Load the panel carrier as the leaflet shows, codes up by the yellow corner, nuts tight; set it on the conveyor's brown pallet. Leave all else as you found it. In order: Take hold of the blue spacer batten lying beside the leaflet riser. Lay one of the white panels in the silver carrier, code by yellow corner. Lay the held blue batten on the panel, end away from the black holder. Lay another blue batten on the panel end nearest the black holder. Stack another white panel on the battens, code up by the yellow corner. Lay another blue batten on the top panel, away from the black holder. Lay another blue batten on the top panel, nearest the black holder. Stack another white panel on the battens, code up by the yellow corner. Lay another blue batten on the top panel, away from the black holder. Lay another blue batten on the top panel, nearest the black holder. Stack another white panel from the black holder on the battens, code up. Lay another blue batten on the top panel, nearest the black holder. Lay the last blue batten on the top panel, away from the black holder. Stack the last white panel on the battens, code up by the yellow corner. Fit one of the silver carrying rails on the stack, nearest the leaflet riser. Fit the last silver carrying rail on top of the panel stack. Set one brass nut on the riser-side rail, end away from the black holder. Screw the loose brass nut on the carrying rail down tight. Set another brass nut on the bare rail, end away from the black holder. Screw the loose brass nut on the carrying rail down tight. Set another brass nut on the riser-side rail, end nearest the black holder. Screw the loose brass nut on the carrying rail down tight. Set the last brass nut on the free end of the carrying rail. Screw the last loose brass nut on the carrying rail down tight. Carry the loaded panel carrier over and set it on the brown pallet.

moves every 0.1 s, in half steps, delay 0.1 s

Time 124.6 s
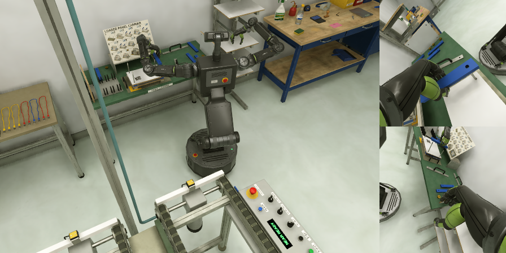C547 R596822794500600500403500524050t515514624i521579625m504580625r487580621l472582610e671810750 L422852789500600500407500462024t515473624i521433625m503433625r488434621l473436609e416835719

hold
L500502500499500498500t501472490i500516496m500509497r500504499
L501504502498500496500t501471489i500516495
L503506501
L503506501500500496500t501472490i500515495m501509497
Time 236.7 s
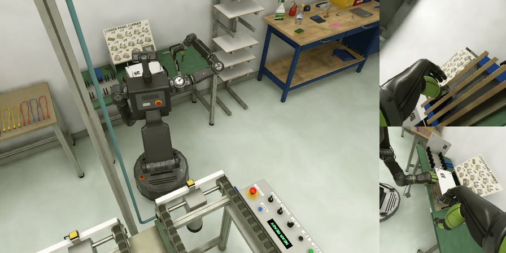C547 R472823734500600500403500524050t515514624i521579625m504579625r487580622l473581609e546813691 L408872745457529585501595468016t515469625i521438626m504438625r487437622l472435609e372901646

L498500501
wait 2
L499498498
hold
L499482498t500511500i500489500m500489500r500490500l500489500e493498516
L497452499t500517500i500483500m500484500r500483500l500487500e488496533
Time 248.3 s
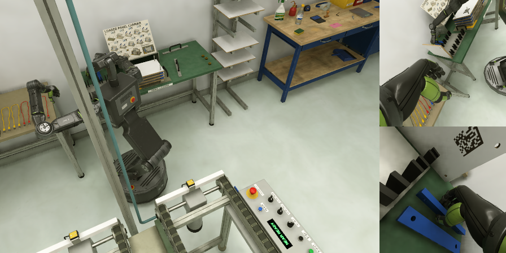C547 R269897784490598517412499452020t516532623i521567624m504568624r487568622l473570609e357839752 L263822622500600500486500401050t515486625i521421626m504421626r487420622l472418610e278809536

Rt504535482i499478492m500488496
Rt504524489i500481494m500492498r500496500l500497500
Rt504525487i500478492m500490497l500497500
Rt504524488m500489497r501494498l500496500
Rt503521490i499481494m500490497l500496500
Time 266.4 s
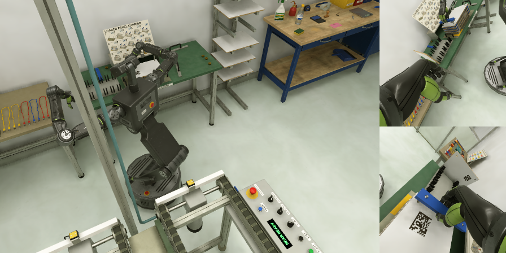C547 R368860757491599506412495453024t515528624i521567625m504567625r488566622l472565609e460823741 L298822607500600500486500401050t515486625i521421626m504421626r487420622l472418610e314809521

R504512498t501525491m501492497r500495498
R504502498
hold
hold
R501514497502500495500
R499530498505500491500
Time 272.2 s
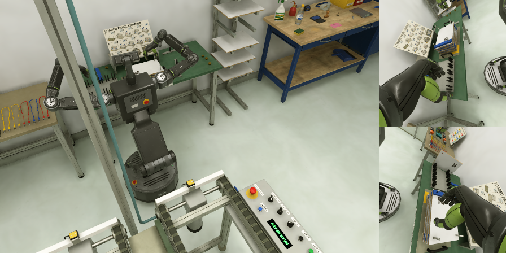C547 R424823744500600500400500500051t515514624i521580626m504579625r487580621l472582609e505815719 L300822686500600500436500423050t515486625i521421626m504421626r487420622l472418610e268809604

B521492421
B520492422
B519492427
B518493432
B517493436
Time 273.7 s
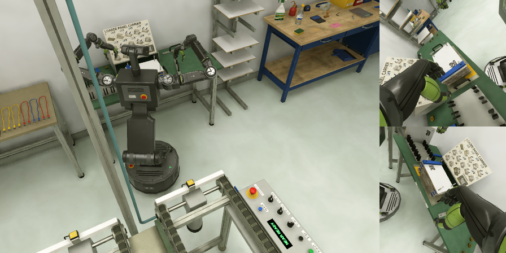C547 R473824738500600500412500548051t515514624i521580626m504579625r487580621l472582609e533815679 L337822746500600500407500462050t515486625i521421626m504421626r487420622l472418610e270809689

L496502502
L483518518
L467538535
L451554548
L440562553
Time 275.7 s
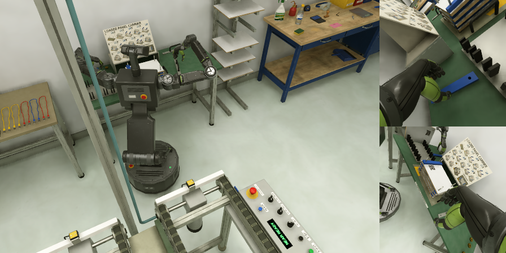C547 R473824739500600500412500547051t515514624i521580626m504579625r487580621l472582609e533815679 L282885795501600500409500458050t515486625i521421626m504421626r487420622l472418610e283824719

hold
hold
L501496497
L499500498t500498500i500501500m500501500r500502499l501502500
Re501502502 L499518503i500502500m500502500e508522508
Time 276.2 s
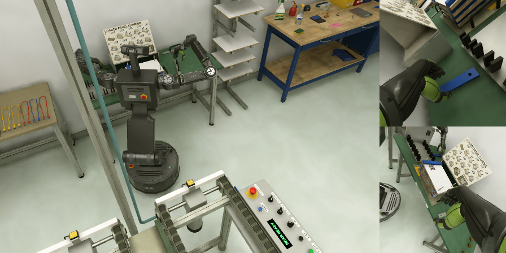C547 R473823739500600500412500547051t515514624i521580626m504579625r487580621l472582609e533815679 L282886795500600500410500457049t515485625i521421626m504421626r487420622l472418610e284825720

L498534505500502500500r500502500e518534518
L497542503
L498538501
L499534498
L501528497
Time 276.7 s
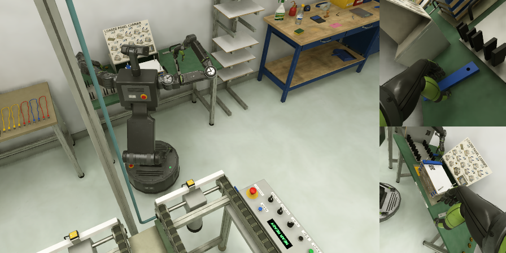C547 R473824739500600500412500547051t515514624i521580626m504579625r487580621l472582609e533815679 L281897796500600499409500458046t515484625i521423626m504422625r487422622l473420610e289832724

L501514497
hold
hold
hold
Lt500488500i500512500m500512500r500512500l500510500
hold
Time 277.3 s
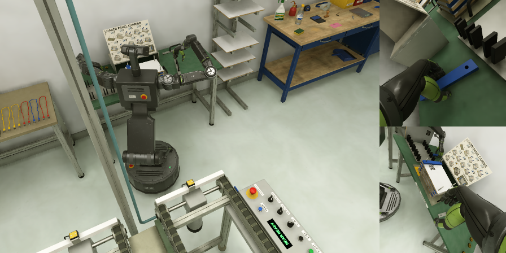C547 R473824739500600500412500547051t515514624i521580626m504579625r487580621l472582609e533815679 L281899796500600500409500458043t515483625i521424626m504425626r487425622l473422610e289834725

Lt500488500i500509500m500511500r500508500l500510500
Li500506499m500500499r500504500
Lt501493498i500505499m500502499r500506500l500508500
Lt502482494i500511497m500505498
Lt503471489i500515495m500508497r501505498
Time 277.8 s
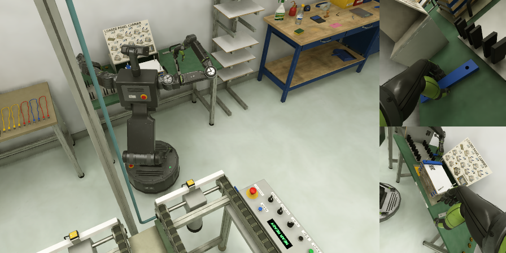C547 R473824739500600500412500547051t515514624i521580626m504579625r487580621l472582609e533815679 L281899796500600500409500458026t515475625i521435626m504434625r487436623l473436610e289834725

Lr501505498
Lt502470490i499516495m501507498l500501500
Lt502469489i499517495m501508498
Lt501470489
Lt501473491i500515496m500507498r500504499
Lt500477493i500513496m500505498r500503499
L501484497t500481495i500510497m500504499
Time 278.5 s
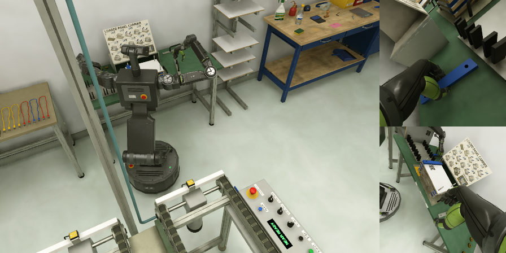C547 R473824739500600500412500547051t515514624i521580626m504579625r487580621l472582609e533815679 L281899796500600500409500458024t516474624i521435626m504435625r487436622l473438610e289834725

L501456497t499484496i500509498
L501426497t499486496i499508498m500503499r500502499
L503410497t499486497
L509408490t499487497
L523412482t499485496
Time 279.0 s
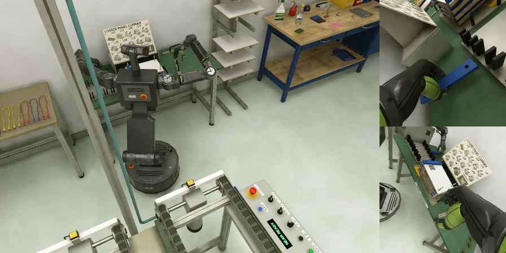C547 R473823739500600500412500547051t515514624i521580626m504579625r487580621l472582609e533815679 L281883796500600500409500458025t515475625i520434626m504435625r487436622l473438610e284825720

L537418470t499484496
L555426456
L567434447t500483495i500510497m500504498
L572434444499502498500
L572436444
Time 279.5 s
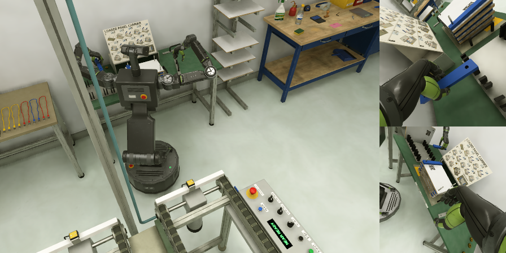C547 R473823739500600500412500547051t515514624i521580626m504579625r487580621l472582609e533815679 L294863786499600500409500458025t515475624i521434626m504435625r487435622l473438610e274818703

L572436444t500480495i500511497m500505499
L572436444t500477493i500512496m500506498r501503499
L575438445t501476493i500513496
L583450459500502500500t500477493
L596466480t500478493i499512496e507484517
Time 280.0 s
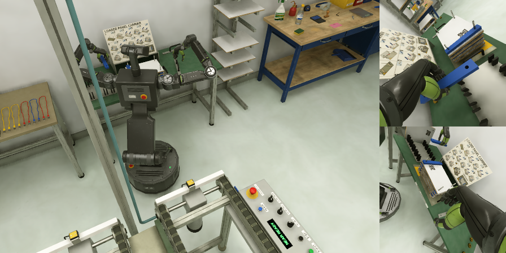C547 R473824739500600500412500547051t515514624i521580626m504579625r487580621l472582609e533815679 L314847771500600500409500459025t515474624i521435626m504435625r488435622l473438610e271817695

L603482499499502498500e514480533
L607494512t500479494i500511497m501505498e520478544
L605502519499502498500e529476555
L605500519
L606500517502502499500
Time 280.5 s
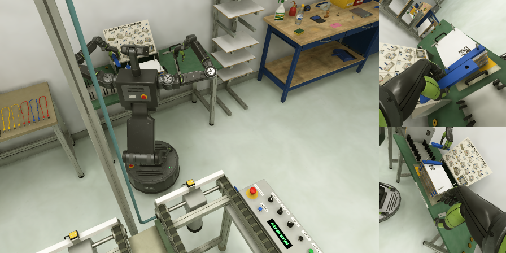C547 R473824739500600500412500547051t515514624i521580626m504579625r487580621l472582609e533815679 L342844773500600499408500460025t515474624i521434626m504435625r488435622l473438610e278811708

L606502517
L607502519t500480494r500503499
L605500519e558474563
L603500520e564472560
L603500520502502499500e570478560
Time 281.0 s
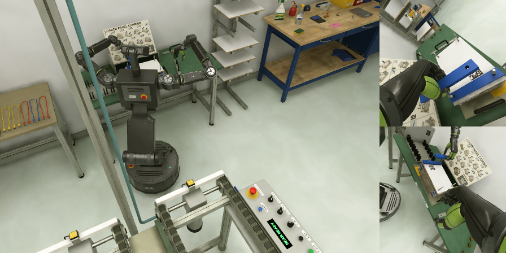C547 R473824739500600500412500547051t515514624i521580626m504579625r487580621l472582609e533815679 L372845779500600500408500461025t515474624i522435626m504435625r488435622l473438610e292804725

L603502520e576484558
L601502519e580484552
L601500519
L603500520
L602502521
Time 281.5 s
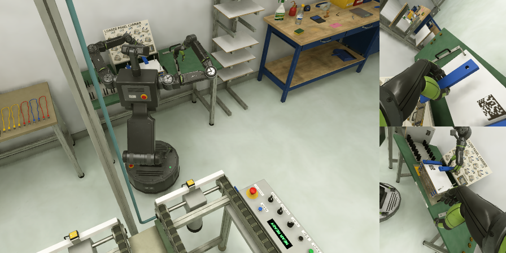C547 R474824739500600500412500547051t515514624i521580626m504579625r487580621l472582609e533815679 L400846785500600500408500462025t515474624i522435626m504435625r488435622l473438610e315801740

L599504520e594496533
L582512516e581498523
L554526510
L526526505
L507512501
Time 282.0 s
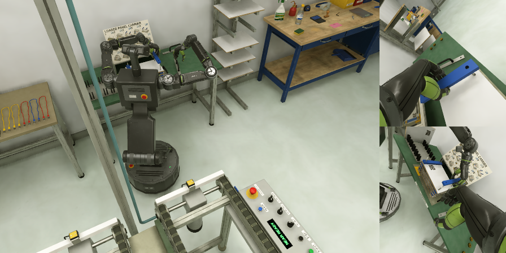C547 R474824739500600500412500547051t515514624i521580626m504579625r487580621l472582609e533815679 L422851789500600500407499462025t515474624i522435626m504435625r488435622l473438610e333802745

hold
hold
hold
hold
hold
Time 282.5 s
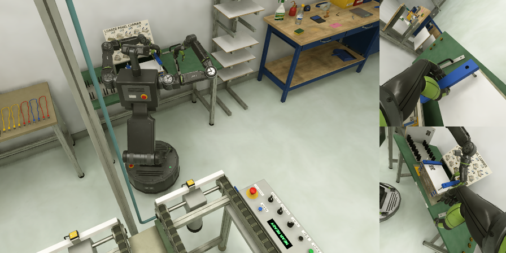C547 R474824739500600500412500547051t515514624i521580626m504579625r487580621l472582609e533815679 L423852789500600500408500462025t515474624i522435626m504435625r488435622l473438610e333802746

hold
L495496498t501480495m500506498
hold
hold
L498498496
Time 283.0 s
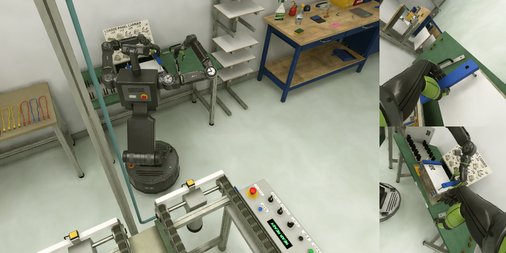C547 R474824739500600500412500547051t515514624i521580626m504579625r487580621l472582609e533815679 L423852789500600500408500462025t515474625i522435626m504435625r488435622l473438610e333802746

Lt501481495i499511497
L498502496497500499500t501482495m500505498
L498504494i499510497
L498506494497502499500t501483495r500502499
L496506495
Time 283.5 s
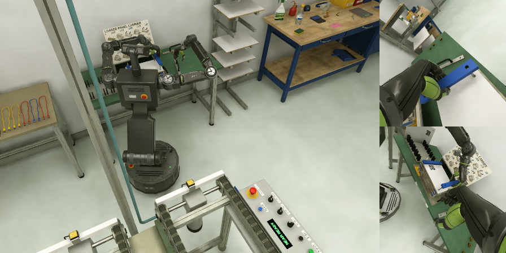C547 R474824739500600500412500547051t515514624i521580626m504579625r487580621l472582609e533815679 L423853789501600499407500463025t516474625i521434626m504435625r488435621l473438610e332803746

L497508497499500498500
L497508497t500480494i499511496
L497508497t500479494i499512496m500506498
L497508499t501478494
Lt501476493i500514496m501507498
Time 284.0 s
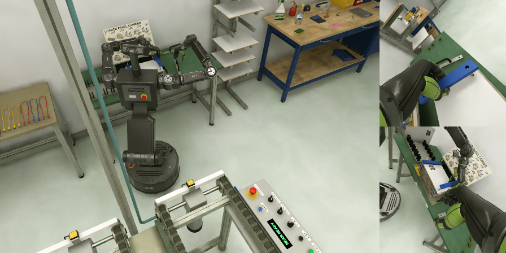C547 R474824739500600500412500547051t515514624i521580626m504579625r487580621l472582609e533815679 L423856788501600498407501463025t515474624i520434625m504435625r488435621l473438610e332805746

hold
hold
L498486496t501477493i500513496
L498474496t500478494m500506498
L499478498
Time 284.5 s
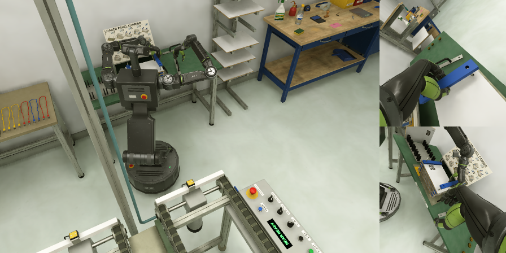C547 R474824739500600500412500547051t515514624i521580626m504579625r487580621l472582609e533815679 L423854788501600498407501462025t515474624i521434626m505435625r487435621l473438610e332804746

L497490499t500480494i499512496
hold
L497496497t500481495i500511497
hold
L499498498
L497500499497500499500
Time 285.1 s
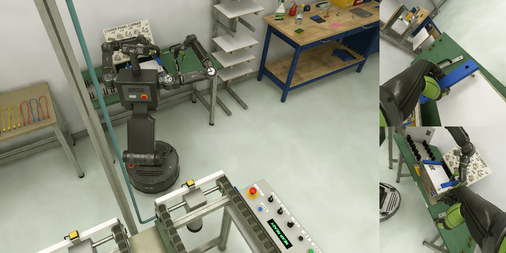C547 R474824739500600500412500547051t515514624i521580626m504579625r487580621l472582609e533815679 L423853788501600498407501462025t515474625i521435625m504435625r487435621l473438610e332804746

L497502499497502499500
L497502497497502499500t500482495r500501500
L498504496
L497506499m500505498
L497508499i499510497r500502499
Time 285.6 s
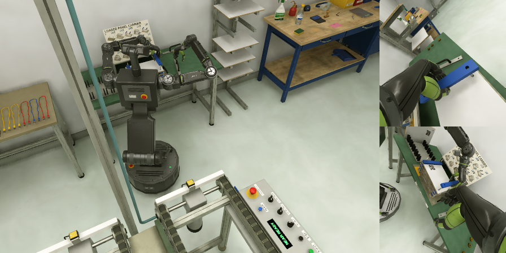C547 R474824739500600500412500547051t515514624i521580626m504579625r487580621l472582609e533815679 L423855788502600496407500463025t515475625i521435625m504435625r487435622l473438610e332806746

L498508496
L498504496
hold
Lt501481495i500511497m500506498
hold
L497498497
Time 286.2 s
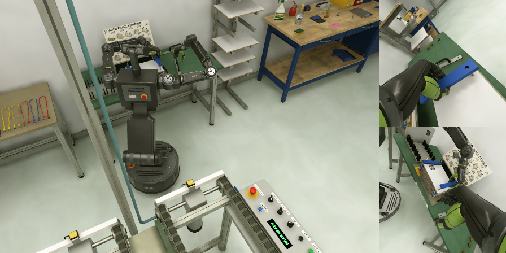C547 R474824739500600500412500547051t515514624i521580626m504579625r487580621l472582609e533815679 L423856788502600496407500463025t515474625i521434625m504435625r487435621l473438610e332806746

L495502498506500498500
L494506496511500495500
L494512496e490496498
L496518495
L496524495
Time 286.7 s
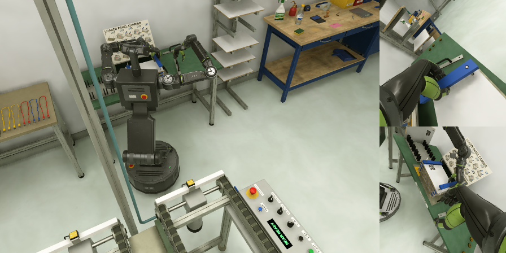C547 R474824739500600500412500547051t515514624i521580626m504579625r487580621l472582609e533815679 L423859788504600501407504463025t515474625i521434626m504434625r487435621l473438610e330806746

L495526498t500483495r501501500
L495514498
L497504497
hold
hold
L497514499498500505500t500481495i500513496m501507497
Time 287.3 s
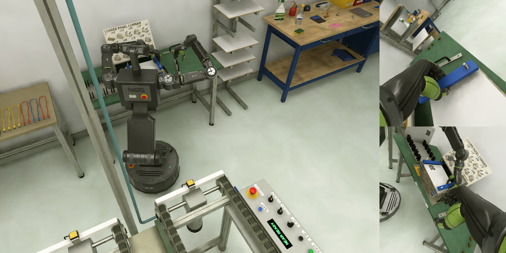C547 R474824739500600500412500547051t515514624i521580626m504579625r487580621l472582609e533815679 L422863788504600501407504463025t515474624i521434626m504434625r488434621l473438610e330808746

L500528500497500508500
L500532500
L497524499499500503500
L497514497
Lt500480494
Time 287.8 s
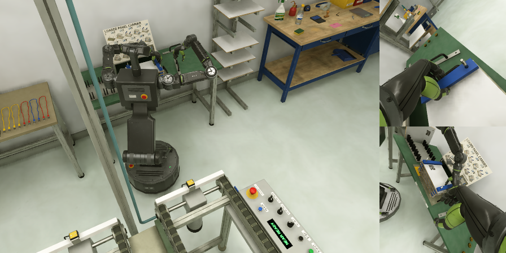C547 R474824739500600500412500547051t515514624i521580626m504579625r487580621l472582609e533815679 L423869789500600499407500463025t515474625i521435625m505435625r488435621l473438610e332811747

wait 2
Lt500490498i499506499m500504499
Lt500499500i500500501m500501500r500500501
Lt500502500i500498500m500498500r500498500l500498500
Lt500504500i500496500m500496500r500495500l500495500
L497502497500500500500t500509499i500489499m500489500r500490500l500486500
Lt500509499i500488499m500491500r500491500
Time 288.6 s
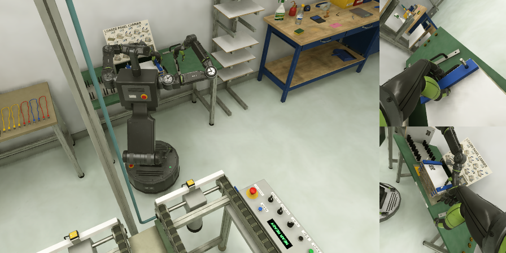C547 R474824739500600500412500547051t515514624i521580626m504579625r487580621l472582609e533815679 L423869789500600499407500463030t515477625i521432626m504431625r488431622l473435610e332811747

Lt500508499i500489499l500489499
Lt500505500i500497500
L497488497i500501500r499499500
L495464498t500502501i500503501l500499500
L486440493t500498500e490468491
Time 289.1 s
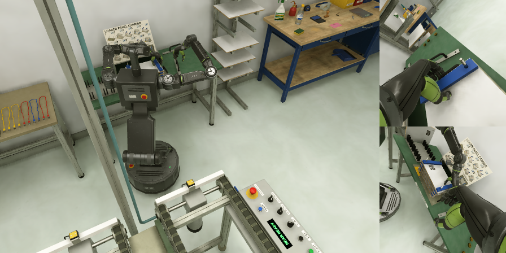C547 R474824739500600500412500547051t515514624i521580626m504579625r487580621l472582609e533815679 L422868788500600499407499463049t515487624i521422625m504424625r488423622l473421609e332809747

L472430485t500496500
L456422477500498500500
L441416472
L432416467e441460468
L432416465
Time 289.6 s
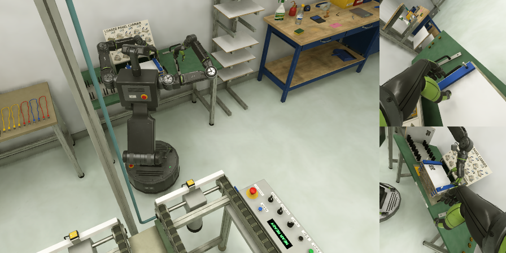C547 R474824739500600500412500547051t515514624i521580626m504579625r487580621l472582609e533815679 L412848784500600500407500462045t515483624i521424626m504424625r487423622l473421609e319799741

L432414465500498500500
L432416467
L428418467498498501500
L423422465498498501500e449478456
L414438464e443486450
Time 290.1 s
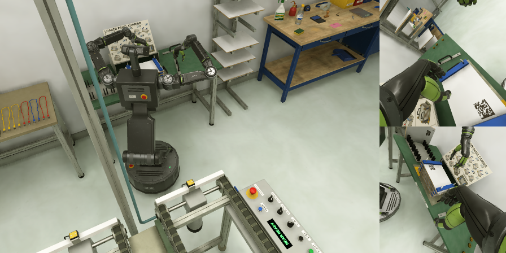C547 R474824739500600500412500547051t515514624i521580626m504579625r487580621l472582609e533815679 L393826775500600500408500461044t515483624i521424626m504424625r487423622l473421609e304792729

L402460462500496500500e433504448
L396480463e430518445
L392488464498496501500e433524441
L392494464498496501500e435532438
L392496464500496500500e439536436
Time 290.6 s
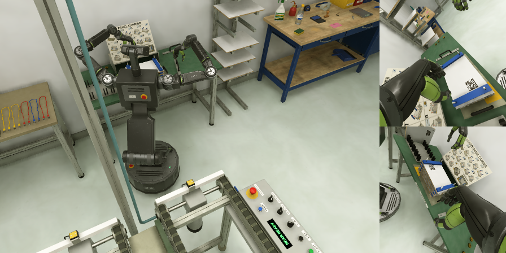C547 R473824739500600500412500547051t515514624i521580626m504579625r487580621l472582609e533815679 L366818766500600500410500457044t515483624i521424626m504424625r487423622l473421609e285797713

L392504464498496501500e445538434
L393512466498498501500
L393516466
L393518466
L395520465
